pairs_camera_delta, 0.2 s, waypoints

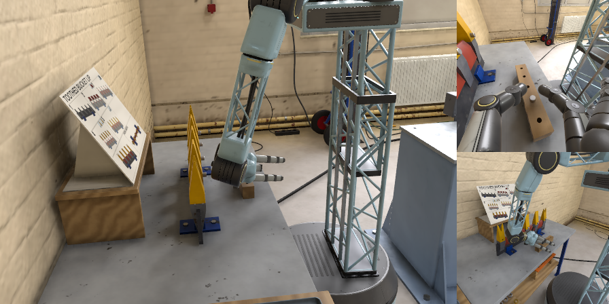R 54 48 1384, 19 0 98, 98 8 -19, 21, tips 0 -24 176, 30 125 157, 0 21 178, -30 123 159. Camera 660, -4 -93 -37

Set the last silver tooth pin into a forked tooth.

position x=+0 y=+0 z=+0 rotation rx=-0.1 ry=+0.0 rz=+0.1 grip=-1 thumb thumb_x=+0 thumb_y=+0 thumb_z=+0 index index_x=+0 index_y=+0 index_z=+0 ring ring_x=+0 ring_y=+3 ring_z=-2
